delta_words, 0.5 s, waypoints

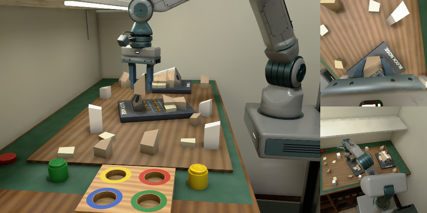R -59 210 884, -1 100 1, -91 -1 41, 44. Base. Camera 334, 0 30 95, 100 0 0

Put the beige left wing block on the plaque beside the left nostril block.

R up 20 away 112 tipnear 1 cw 49 close 10 B500500500
